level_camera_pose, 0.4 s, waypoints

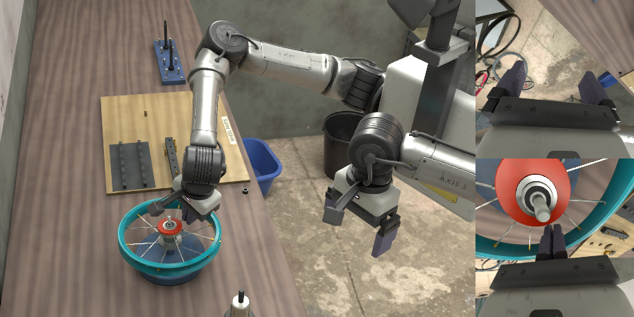R -59 894 997, -13 96 24, -73 -25 63, 2. L 230 690 748, 0 100 0, -64 0 77, 94. Base. Camera 1830, 3 60 80, 100 -5 0
R485724499487596524427475563002 L557672437500600500436500577094 B500500500

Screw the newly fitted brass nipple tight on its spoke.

R485724499551583479427555540012
